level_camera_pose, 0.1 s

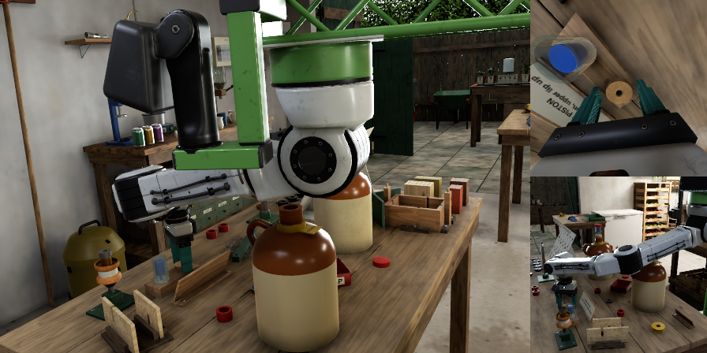R -261 507 1164, 0 100 0, -47 0 88, 63. Base. Camera 551, -2 24 97, 100 8 0
R435627541500600500453500588063 B500500500

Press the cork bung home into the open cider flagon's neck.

R435627541500600500453500588031
